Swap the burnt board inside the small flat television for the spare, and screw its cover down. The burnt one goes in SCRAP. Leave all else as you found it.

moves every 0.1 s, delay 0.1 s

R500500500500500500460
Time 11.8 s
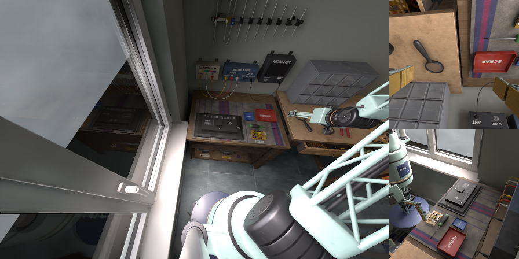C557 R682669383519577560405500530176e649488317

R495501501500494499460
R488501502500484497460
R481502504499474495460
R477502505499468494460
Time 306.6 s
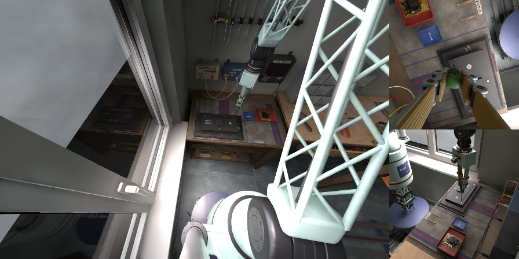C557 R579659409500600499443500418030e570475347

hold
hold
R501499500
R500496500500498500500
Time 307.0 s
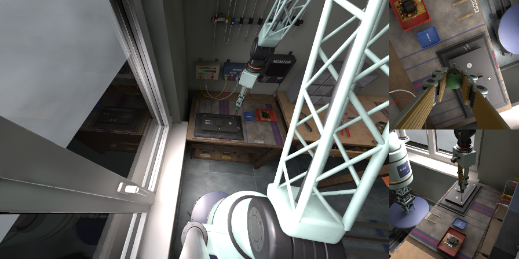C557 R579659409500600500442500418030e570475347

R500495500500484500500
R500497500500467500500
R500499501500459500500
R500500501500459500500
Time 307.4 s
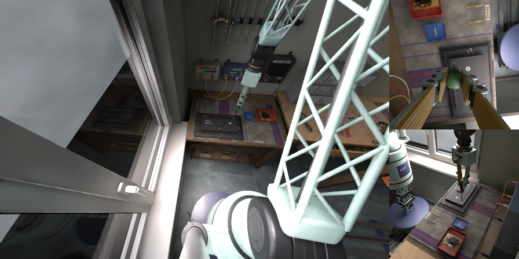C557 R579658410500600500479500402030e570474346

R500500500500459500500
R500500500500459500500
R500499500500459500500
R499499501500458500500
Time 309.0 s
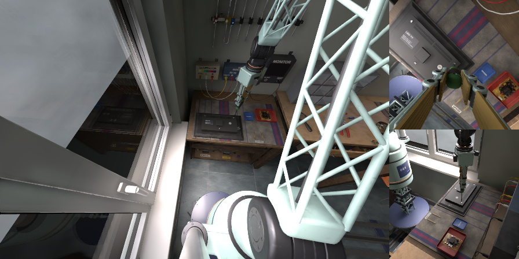C557 R579658410500600500575500566030e570474346

R500500500500459500500
R500500499500459500500
R500499499500458500500
R500500499500458500500
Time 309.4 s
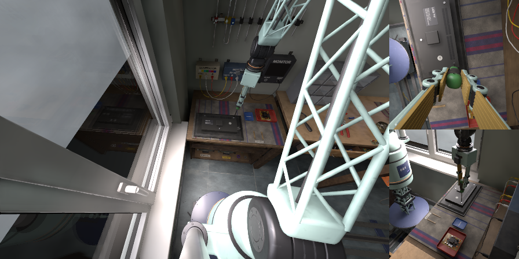C557 R579658409500600500522500597030e570474346

R500500500500459500500
R500500500500459500500
R500500499500458500500
R500500499500459500500
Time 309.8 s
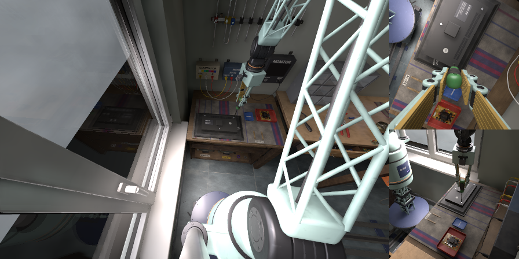C557 R579658409500600500461500592030e570474346

R501499500500459500500
R501500500500459500500
R501502500500459500500
R500504500500469500500
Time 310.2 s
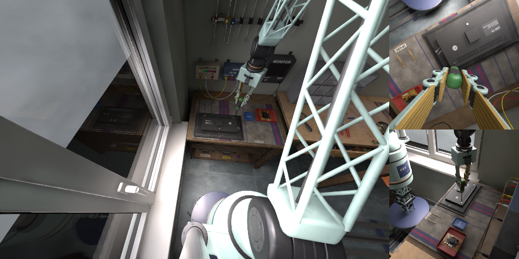C557 R579658409500600500415500552030e570474346

R500504500500489500500
R500504500500510500500
R500502500500528500500
R500502500500538500500
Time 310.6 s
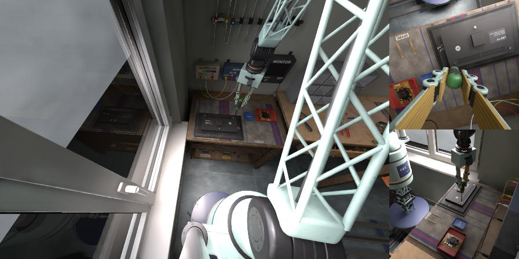C557 R579659409500600500419500559030e570474347

R499502500500542500500
R499502500500542500500
R499502500499542500500
R500502500500542500500
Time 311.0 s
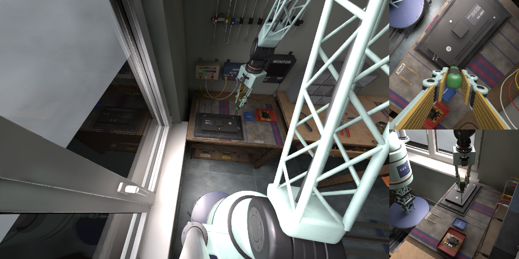C557 R579659409500600500468500595030e570474347

R500502500500542500500
R500502500500542500500
R500502501499542501500
R500502501500541501500
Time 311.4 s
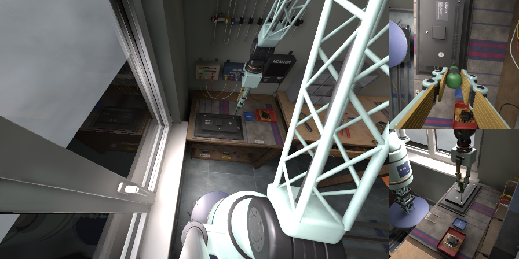C557 R579659410500600500529500596030e570475347

R500502500500542500500
R499502500500542500500
R500502500500542500500
R500502500500542500500
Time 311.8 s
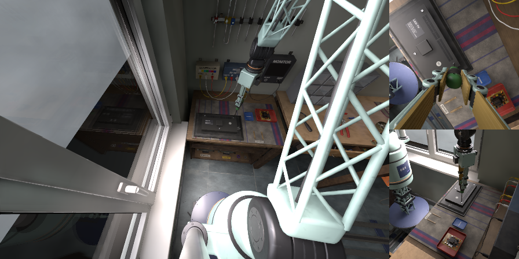C557 R579659410500600500579500561030e570475347

R500502500500542500500
R500502501500542500500
R500502500500541500500
R500502500500542500500
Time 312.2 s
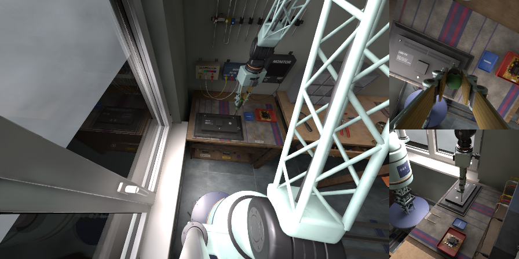C557 R579659410500600500600500504030e570475348

R500502500500542500500
R500502500500541501500
R501502500500542501500
R501502500500542500500
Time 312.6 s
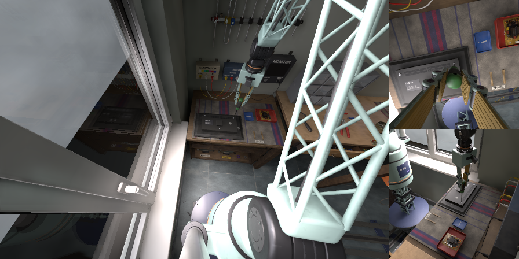C557 R579659410500600500584500445030e570475348

R500502500500542500500
R500502500500542500500
R500502500500542500500
R500502500500542500500
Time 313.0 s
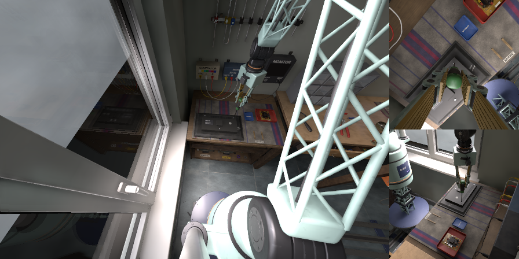C557 R579659410500600499536499407030e570475348

R500502499501541500500
R501502499501541500500
R501502500500542500500
R500502500500542500500
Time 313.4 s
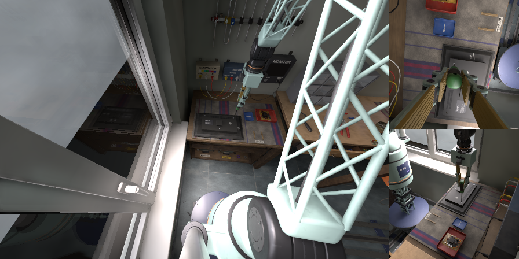C557 R579659410500600500476500403030e570475347

R500502500500539500500
R500502499501525500500
R500502500500509500500
R500502500500502500500
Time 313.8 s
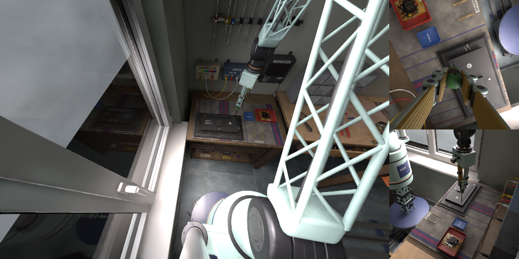C557 R579659409500600500442500418030e570475347

hold
R500502500
R500499500
R500496500500499500500
